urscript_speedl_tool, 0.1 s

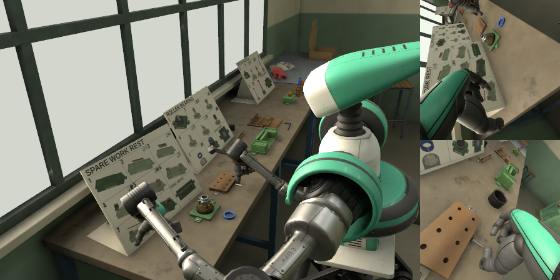R 100 747 1228, 1 100 6, 36 -6 93, 12, tips 17 27 106, 18 65 108, 6 43 74, -10 40 66, -21 39 59. L -196 635 773, -40 91 12, -41 -6 -91, 39, tips 15 -10 125, 15 -83 126, 6 -44 74, -10 -40 66, -22 -39 59. Base. Camera 782, -1 42 91, 100 3 0

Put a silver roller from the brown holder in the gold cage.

speedl(in_tool([0.003, -0.005, 0.032, 0.00, 0.00, 0.00]), a=5) # right
rq_move(230) # right
set_thumb([-0.004, -0.026, -0.010]) # right
set_index([0.013, -0.068, -0.020]) # right
set_middle([0.000, 0.000, 0.000]) # right
set_ring([0.000, 0.000, 0.000]) # right
set_little([0.000, 0.000, 0.000]) # right
speedl(in_tool([0.000, 0.000, 0.000, 0.00, 0.00, 0.00]), a=5) # left
rq_move(152) # left
set_thumb([0.000, 0.000, 0.000]) # left
set_index([0.000, 0.000, 0.000]) # left
set_middle([0.000, 0.000, 0.000]) # left
set_ring([0.000, 0.000, 0.000]) # left
set_little([0.000, 0.000, 0.000]) # left
set_base([0.000, 0.000, 0.00])
